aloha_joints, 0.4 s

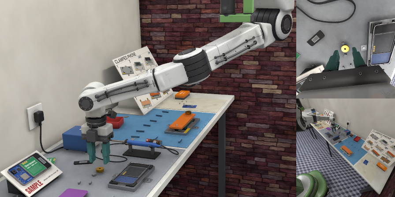R joints -62 76 100 47 -86 -74 -77, 843 347 872, 0 0 -100, -100 0 0, 42. Torso joints 483. Base. Camera 190 1523 1448, 35 -90 -27, -93 -36 -4
[-1.088, 1.334, 1.741, 0.827, -1.509, -1.285, -1.338, 0.44, 0.483, 0.000, 0.000, 0.000]

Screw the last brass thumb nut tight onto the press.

[-1.053, 1.280, 1.734, 0.747, -1.487, -1.247, -1.301, 0.44, 0.483, 0.000, 0.000, 0.000]
